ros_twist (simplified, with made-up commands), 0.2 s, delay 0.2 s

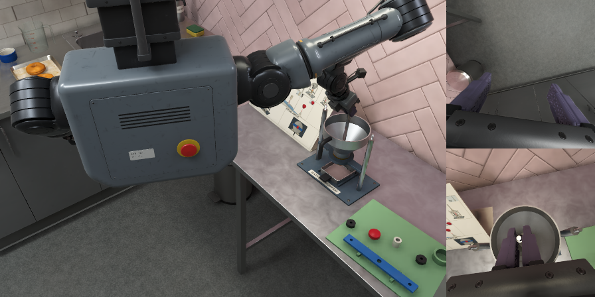R 322 -622 305, 25 -52 -82, -90 -43 0, 12. L 636 204 232, 0 0 -100, 0 100 0, 94. Base. Camera -749 -36 1159, 75 -10 -66, -17 -99 -3

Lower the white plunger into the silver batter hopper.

right_twist: {linear: {x: 0.004, y: 0.001, z: -0.027}, angular: {x: 0.00, y: -0.01, z: -0.02}}
right_gripper: {position: 0.028}
left_twist: {linear: {x: 0.000, y: 0.000, z: 0.000}, angular: {x: 0.00, y: 0.00, z: 0.00}}
left_gripper: {position: 0.094}
cmd_vel: {linear: {x: 0.000, y: 0.000}, angular: {z: 0.00}}
